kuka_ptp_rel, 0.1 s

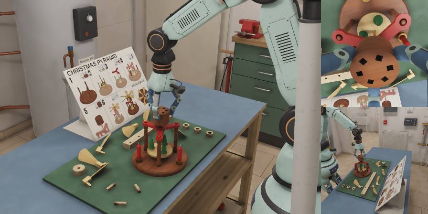R joints -4 10 111 -1 50 -41, 419 31 204, 1 -1 -100, 69 72 0, 52, tips 0 -34 146, 30 17 146, -30 17 146. Torso joints 274. Base. Camera -161 903 738, 50 -75 -44, -83 -56 2

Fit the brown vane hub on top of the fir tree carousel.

GRIP(80.1)
SET_thumb({thumb_x 0.0, thumb_y -6.0, thumb_z -1.0})
SET_index({index_x 1.0, index_y 1.0, index_z 0.0})
SET_middle({middle_x -4.0, middle_y 2.0, middle_z 1.0})
